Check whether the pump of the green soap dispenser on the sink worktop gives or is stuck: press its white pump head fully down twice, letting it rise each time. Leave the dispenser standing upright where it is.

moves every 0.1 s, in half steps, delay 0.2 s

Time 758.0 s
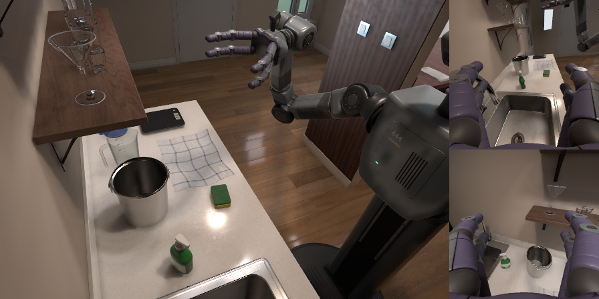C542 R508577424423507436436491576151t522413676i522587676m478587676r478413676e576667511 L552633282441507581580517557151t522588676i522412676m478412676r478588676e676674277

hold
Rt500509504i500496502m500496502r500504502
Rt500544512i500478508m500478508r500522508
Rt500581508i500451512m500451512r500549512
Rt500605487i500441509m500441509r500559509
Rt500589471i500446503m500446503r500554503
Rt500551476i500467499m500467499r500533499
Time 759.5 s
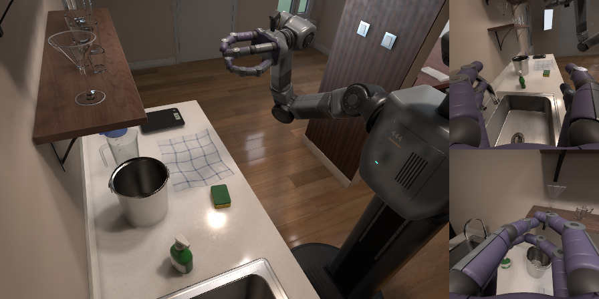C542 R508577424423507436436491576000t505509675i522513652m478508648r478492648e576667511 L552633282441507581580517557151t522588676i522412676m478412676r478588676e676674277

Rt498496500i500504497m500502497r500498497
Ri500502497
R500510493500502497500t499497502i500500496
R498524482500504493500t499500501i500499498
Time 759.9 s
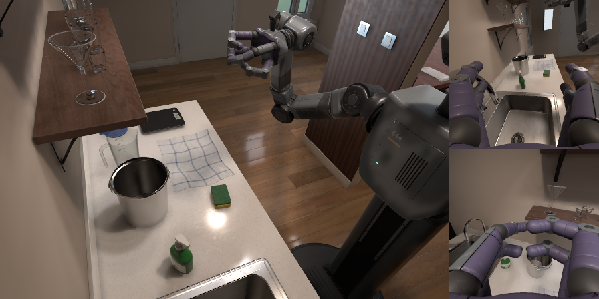C542 R508577424423507436436491576000t500499675i522515633m478513631r478487631e576667511 L552633282441507581580517557151t522588676i522412676m478412676r478588676e676674277

R499542467500506486500t500501500i500499499
R500558456501508478500t500503499
R497568449500510476500t500502500i500499499
R496576443501510474500
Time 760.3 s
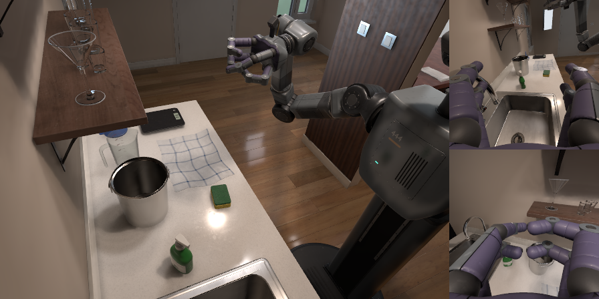C542 R508586417422515440439498579000t500499676i522514631m478513630r478487630e576665513 L552633282441507581580517557151t522588676i522412676m478412676r478588676e676674277

R495578442500510473500e482458514
R495578442500510473500e476452510
R495580442501510471500e469448505
R492578443501512471500e459454493
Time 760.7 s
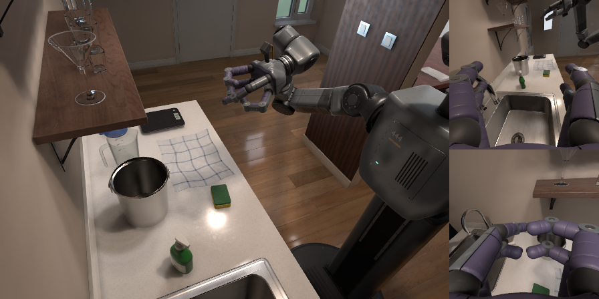C542 R507602406421529445445508583000t500500676i522514630m478513630r478487630e573656516 L552633282441507581580517557151t522588676i522412676m478412676r478588676e676674277

R492578443501510474500e453480469
R490580441501510474500e450508447
R487580442500510473500e453526435
R487578442500510473500e460534429
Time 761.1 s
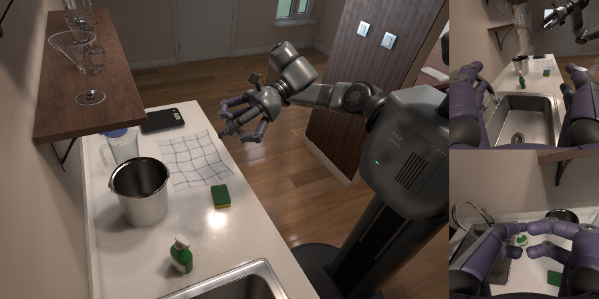C542 R504623392425547454457519588000t500500676i522513630m478513630r478487630e563651510 L552633282441507581580517557151t522588676i522412676m478412676r478588676e676674277

R488580445501510471500e465536428
R485580445501510471500e471534430
R481580447500510473500e481532434
R478580448500512473500e485530435
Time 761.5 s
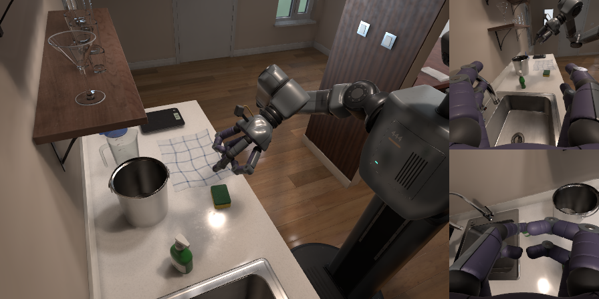C542 R502639381432561459468527591000t500500676i522513630m478513630r478487630e554659494 L552633282441507581580517557151t522588676i522412676m478412676r478588676e676674277

R475574453500512476500e489526440
R475566460501508478500e493522451
R477552471500506483500
R481534482499506487500
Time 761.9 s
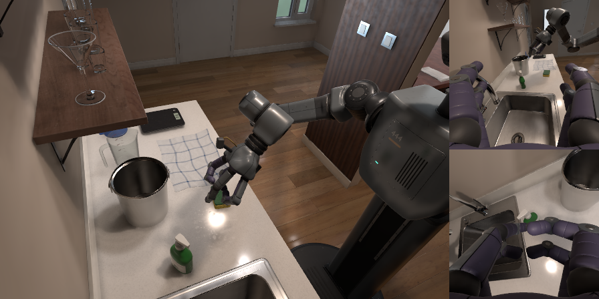C542 R497657370443574464482531593000t500500676i522513630m478513630r478487630e552665481 L552633282441507581580517557151t522588676i522412676m478412676r478588676e676674277

R489520492
hold
R500500500498500499500
hold
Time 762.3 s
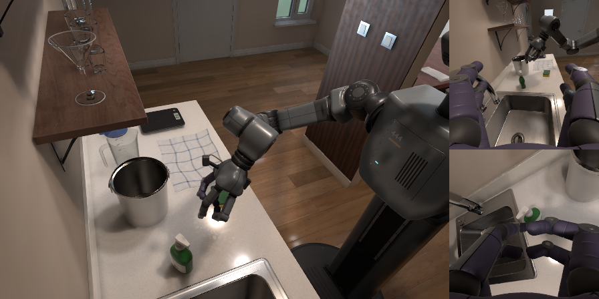C542 R493664366448578466488533594000t500500676i522513630m478513630r478487630e551666478 L552633282441507581580517557151t522588676i522412676m478412676r478588676e676674277

R500498500500500500500
R491502496
R478506489
R467512481
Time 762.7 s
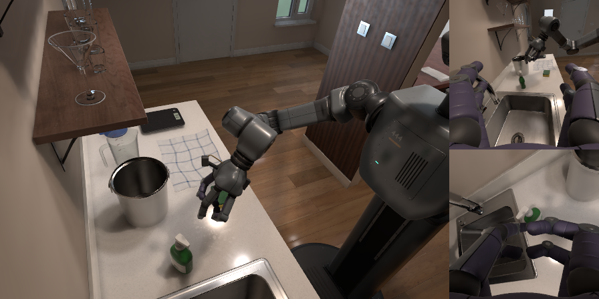C542 R493664366448578466488533594000t500500676i522513630m478513630r478487630e551666477 L552633282441507581580517557151t522588676i522412676m478412676r478588676e676674277

R454520475
R451530475
R459536478e501512481
R473538486
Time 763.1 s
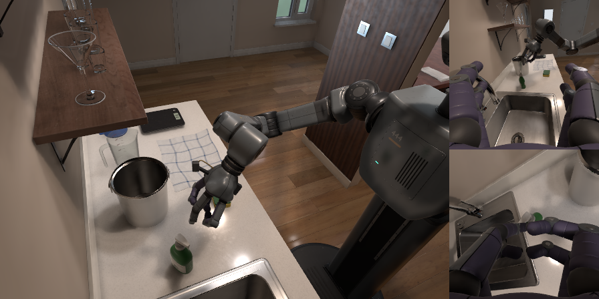C542 R484667362448578466488533594000t500500676i522513630m478513630r478487630e549666473 L552633282441507581580517557151t522588676i522412676m478412676r478588676e676674277

R489534495
R496528499
R499524502
R500522500
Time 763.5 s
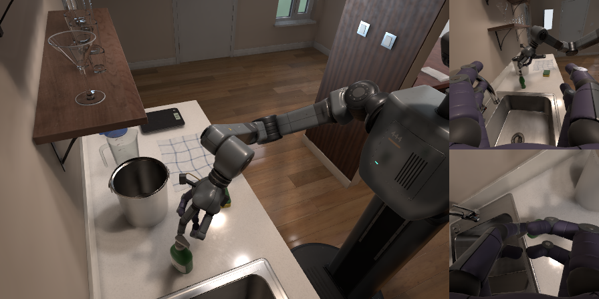C542 R479675359448578466488533594000t500500676i522513630m478513630r478487630e550668472 L552633282441507581580517557151t522588676i522412676m478412676r478588676e676674277

R500524500
R500526500
R500528500
R499530502
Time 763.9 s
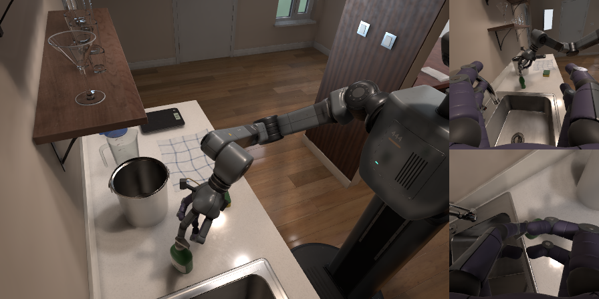C542 R479680359448578465488533593000t500500676i522513630m478513630r478487630e552669473 L552633282441507581580517557151t522588676i522412676m478412676r478588676e676674277

R499530502
R497528500
R497528500
hold
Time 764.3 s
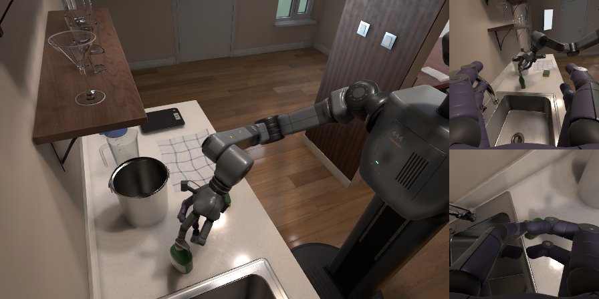C542 R479681359447577465488534593000t501500676i522513630m478513630r478487630e552670474 L552633282441507581580517557151t522588676i522412676m478412676r478588676e676674277

hold
hold
hold
hold
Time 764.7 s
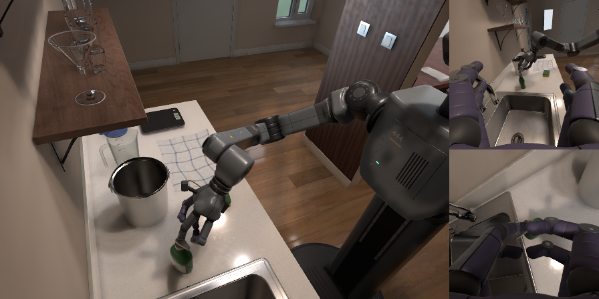C542 R479681359447577465487534593000t501500676i522513630m478513630r478487630e552670474 L552633282441507581580517557151t522588676i522412676m478412676r478588676e676674277

hold
hold
Rt498500500
hold
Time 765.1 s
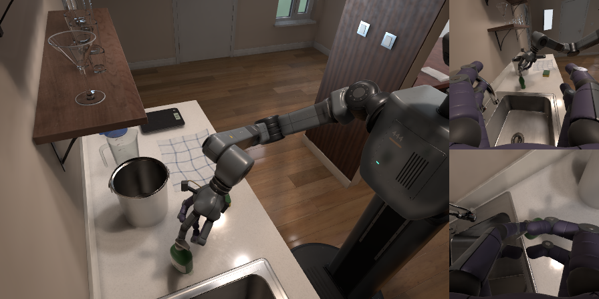C542 R479681359447577464487534593000t501500676i522513630m478513630r478487630e552670474 L552633282441507581580517557151t522588676i522412676m478412676r478588676e676674277

hold
hold
Rt498502499
hold
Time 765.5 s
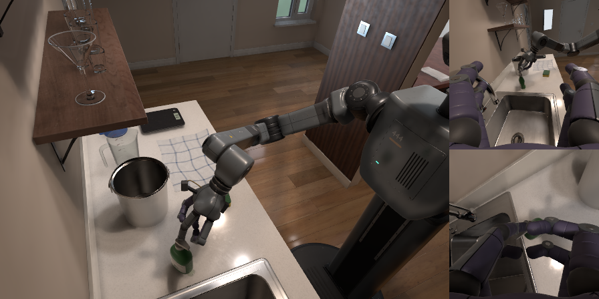C542 R479681359447577464487534593000t500500676i522513630m478513630r478487630e552670474 L552633282441507581580517557151t522588676i522412676m478412676r478588676e676674277

Rt499500500
Rt499505498
Rt499500499
Rt499501498
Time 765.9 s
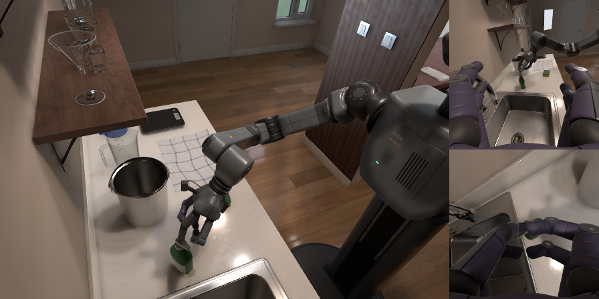C542 R479681359447577464487534593000t500500676i522513630m478513630r478487630e552670474 L552633282441507581580517557151t522588676i522412676m478412676r478588676e676674277

R497526500t499503498
R499516502
R499506502t499499500
R499496502t499500499
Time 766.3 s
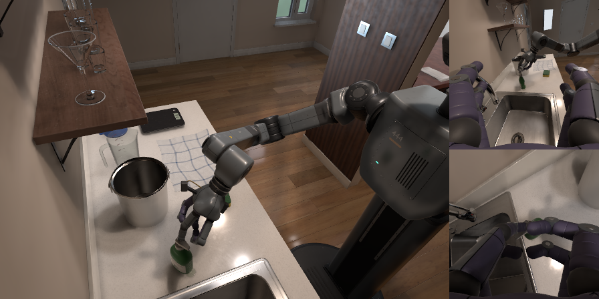C542 R479681359447577465488534593000t500500675i522513630m478513630r478487630e552670473 L552633282441507581580517557151t522588676i522412676m478412676r478588676e676674277

R499488502t499499500e497498490
R500482500t498498500
R500478500t499497500
R500480500t500497501
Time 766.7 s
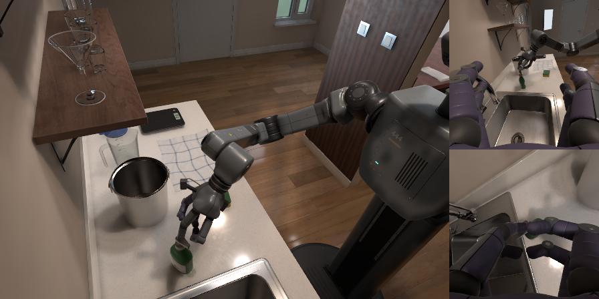C542 R479678359448578465488533593000t500498675i522513630m478513630r478487630e551669472 L552633282441507581580517557151t522588676i522412676m478412676r478588676e676674277

R500486500t500500502
R500492500
R500498500t501503500
R500506500
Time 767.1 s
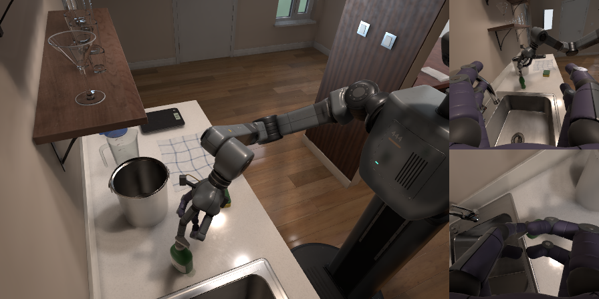C542 R479674359448578466488533594000t499498676i522513630m478513630r478487630e550668471 L552633282441507581580517557151t522588676i522412676m478412676r478588676e676674277

R500512500
R500518500
R500522500
R499524502
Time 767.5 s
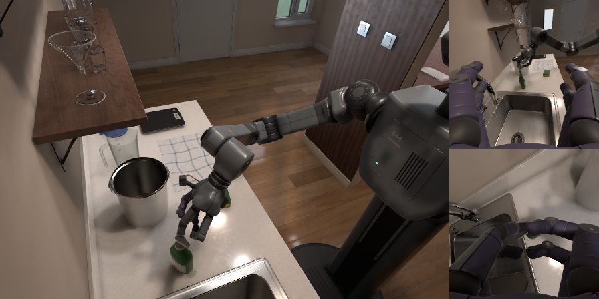C542 R479676359448578466488533594000t500500676i522513630m478513630r478487630e551668472 L552633282441507581580517557151t522588676i522412676m478412676r478588676e676674277

R500524503
R500528500t500501500
R500530500
R499530502t499501500
